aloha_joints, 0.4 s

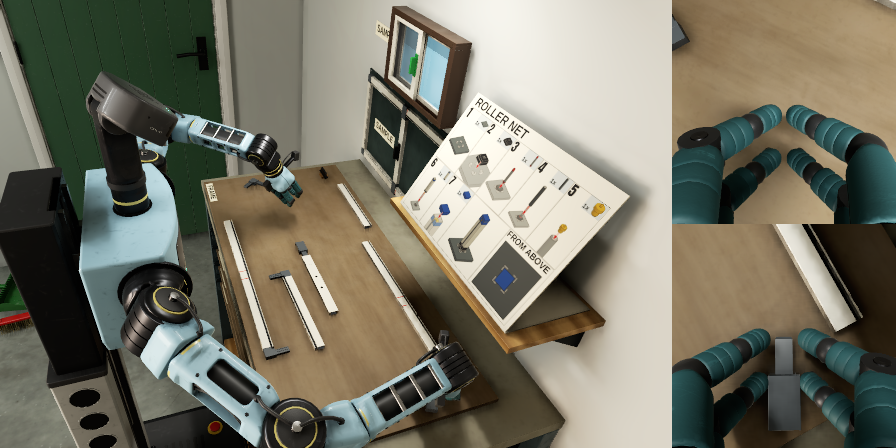R joints 59 55 -59 73 -86 72 -143, 583 -311 37, 22 41 -88, 89 -46 0, 18, tips 19 -17 131, 19 17 131, -19 19 132, -19 -19 132. L joints 80 85 -84 127 -120 77 -18, 461 372 102, 42 21 -88, 44 -90 0, 2, tips 19 9 131, 19 -9 131, -19 -10 131, -19 10 131. Torso joints 657. Base. Camera 122 -836 937, 30 74 -60, 94 -34 6
[1.400, 1.491, -1.473, 2.220, -2.091, 1.347, -0.323, 0.02, 0.019, 0.009, 0.131, 0.019, -0.009, 0.131, -0.019, -0.010, 0.131, -0.019, 0.010, 0.131, 1.036, 0.957, -1.025, 1.273, -1.505, 1.256, -2.492, 0.16, 0.019, -0.017, 0.131, 0.019, 0.017, 0.131, -0.019, 0.019, 0.132, -0.019, -0.019, 0.132, 0.657, 0.000, 0.000, 0.000]

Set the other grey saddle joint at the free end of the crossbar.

[1.400, 1.491, -1.473, 2.220, -2.091, 1.347, -0.323, 0.02, 0.019, 0.009, 0.131, 0.019, -0.010, 0.131, -0.019, -0.010, 0.131, -0.019, 0.010, 0.131, 1.036, 0.957, -1.026, 1.273, -1.505, 1.255, -2.491, 0.00, 0.019, -0.011, 0.128, 0.019, 0.006, 0.126, -0.019, 0.005, 0.127, -0.019, -0.006, 0.127, 0.657, 0.000, 0.000, 0.000]
